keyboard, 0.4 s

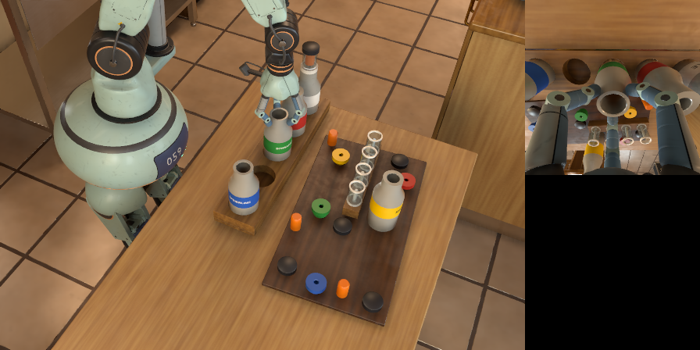R 51 982 1027, 1 100 0, 82 -1 57, 43, tips 0 -28 147, 26 15 147, -26 15 147. Base. Camera 1145, 1 76 65, 100 -1 0

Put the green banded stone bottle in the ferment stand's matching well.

> d11 r32 s9 z20 thumb 0 -10 0 index 8 5 0 middle -7 4 0
